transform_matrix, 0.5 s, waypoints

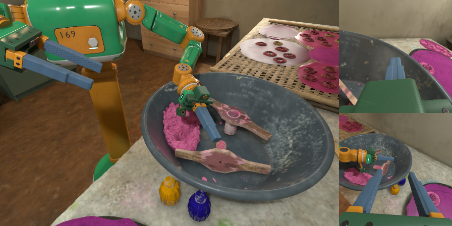R 482 73 370, 18 86 -47, 98 -18 4, 54. L 515 312 192, 97 9 -21, 17 -91 37, 0. Camera 825 144 537, -76 15 -63, 21 98 -2
right matrix: 0.054 0.983 0.177 0.482 0.473 -0.181 0.862 0.073 0.880 0.037 -0.474 0.370; gripper: 0.054
left matrix: 0.157 0.167 0.973 0.515 0.396 -0.914 0.092 0.312 0.905 0.371 -0.209 0.192; gripper: 0.000

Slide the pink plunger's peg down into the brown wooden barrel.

right matrix: 0.345 0.928 0.137 0.474 0.359 -0.265 0.895 0.095 0.867 -0.260 -0.425 0.361
left matrix: 0.506 0.070 0.859 0.495 0.169 -0.985 -0.020 0.337 0.846 0.155 -0.511 0.159; gripper: 0.021
